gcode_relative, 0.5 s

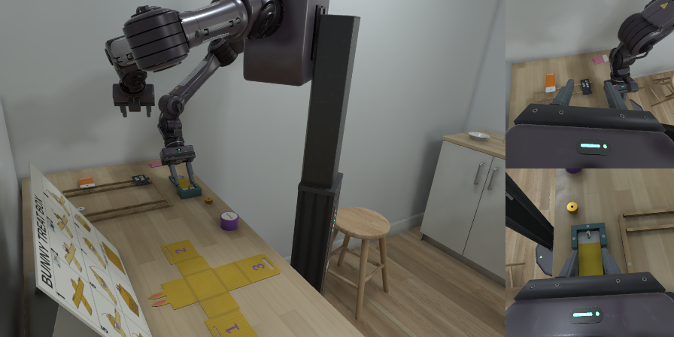R 338 86 851, -51 42 -75, 63 78 1, 44. L 451 168 1091, 41 -58 -71, -82 -58 0, 59. Base. Camera -273 1088 1379, 32 -87 -38, -93 -36 5

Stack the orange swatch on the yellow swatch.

T1 G91 G1 X0.2 Y-0.1 Z2.5 A0.0 B0.0 C0.0 S58.8
T2 G91 G1 X2.4 Y0.5 Z-2.4
